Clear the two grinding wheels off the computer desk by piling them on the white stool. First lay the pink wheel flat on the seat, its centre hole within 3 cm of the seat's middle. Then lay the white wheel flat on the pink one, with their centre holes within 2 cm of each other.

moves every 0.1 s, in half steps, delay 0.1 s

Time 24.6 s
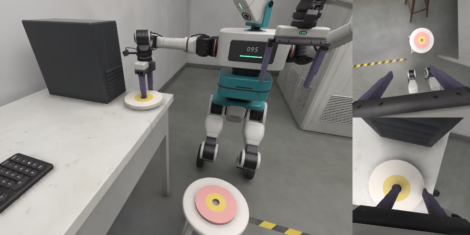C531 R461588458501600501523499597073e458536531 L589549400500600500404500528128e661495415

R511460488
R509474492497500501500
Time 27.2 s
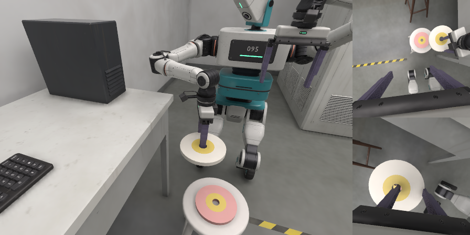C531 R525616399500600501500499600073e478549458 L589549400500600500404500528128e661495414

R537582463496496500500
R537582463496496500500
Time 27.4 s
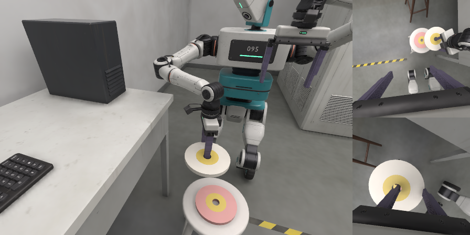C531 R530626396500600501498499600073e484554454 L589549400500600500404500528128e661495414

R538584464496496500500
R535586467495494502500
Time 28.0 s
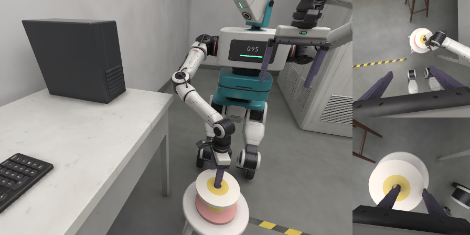C531 R541656386500600501493499600073e504568446 L589549400500600500404500528128e661495414

R501560494
R498548495
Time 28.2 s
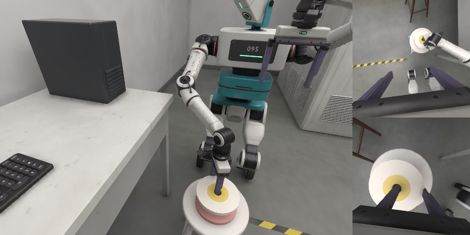C531 R542665385500600501493499600073e509571446 L589549400500600500404500528128e661495414

R497538498
R498524499
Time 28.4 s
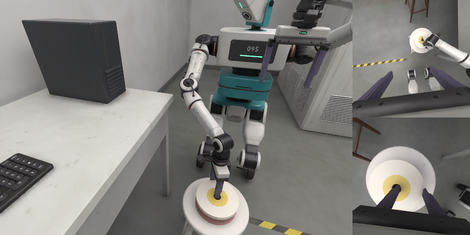C531 R542672384500600501493499600073e514575447 L589549400500600500404500528128e661495414

R498514499
R500504496
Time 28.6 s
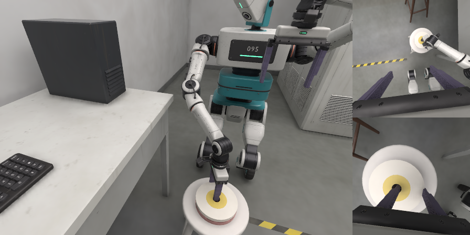C531 R542675385500600500493500600073e514576447 L589549400500600500404500528128e661495414

hold
hold
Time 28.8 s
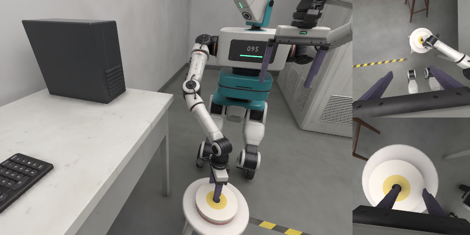C531 R542675384500600500493500600073e515576447 L589549400500600500404500528128e661495414

R500504500500500500517
hold
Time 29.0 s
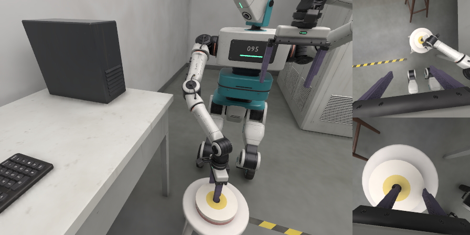C531 R542675384500600500493500600073e515576447 L589549400500600500404500528128e661495414

hold
R499504502
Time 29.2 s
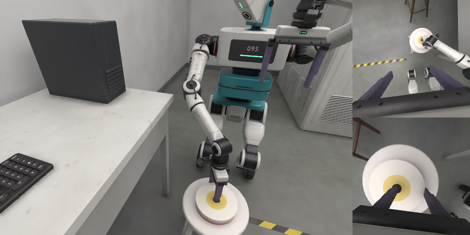C531 R542675384500600499493501600090e515576447 L589549400500600500404500528128e661495414

hold
hold
R500488500
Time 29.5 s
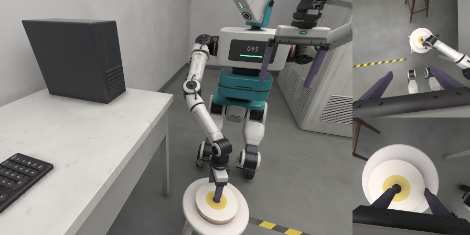C531 R542676384500600499493501600090e515576447 L589549400500600500404500528128e661495414

R500472500
R497456501
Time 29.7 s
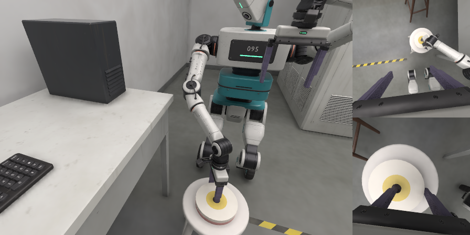C531 R542675384500600499493501600090e514576447 L589549400500600500404500528128e661495414

R498444503
R501434507
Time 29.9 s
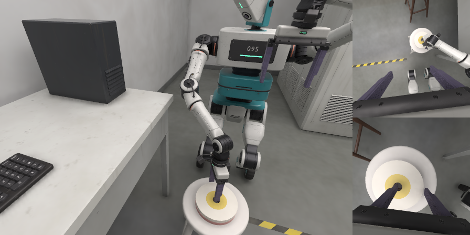C531 R542670384500600499493501600090e511574447 L589549400500600500404500528128e661495414

R500428512
R498428512503500499500
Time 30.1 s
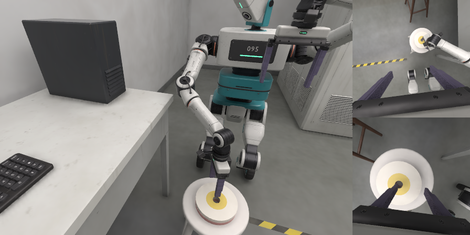C531 R542663385500600499493501600090e506570447 L589549400500600500404500528128e661495414

R498434512
R499442513
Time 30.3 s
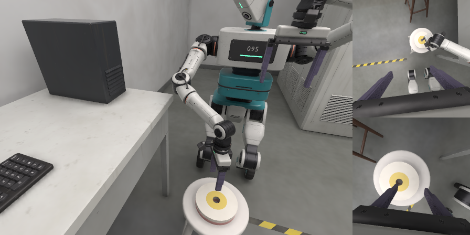C531 R542652387500600499493501600090e500565447 L589549400500600500404500528128e661495414

R499450511
R500460509
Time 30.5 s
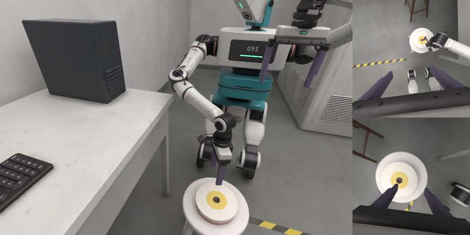C531 R542648388500600500493500600090e498564447 L589549400500600500404500528128e661495414

R501468507
R501482503
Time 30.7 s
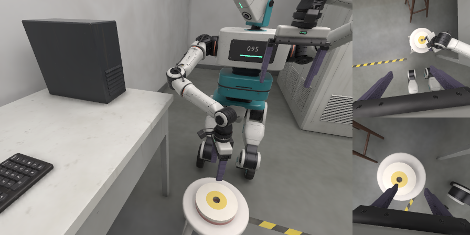C531 R541643389500600500493500600090e497562448 L589549400500600500404500528128e661495414

hold
hold
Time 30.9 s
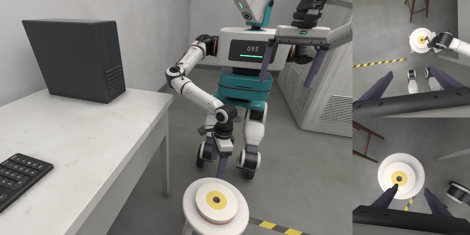C531 R542641389500600500493500600090e496561447 L589549400500600500404500528128e661495414

hold
hold
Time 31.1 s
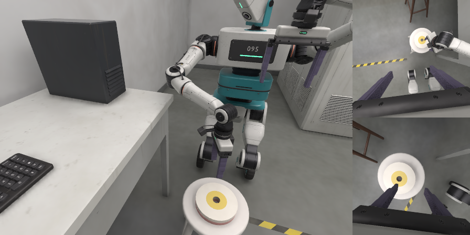C531 R542641389500600500493500600090e496561447 L589549400500600500404500528128e661495414

hold
hold
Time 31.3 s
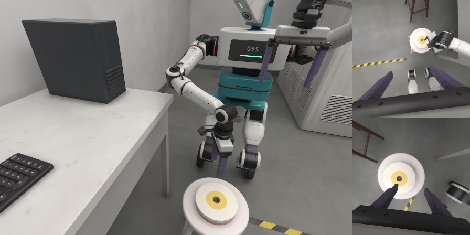C531 R542641389500600500493500600090e496561447 L589549400500600500404500528128e661495414

hold
hold
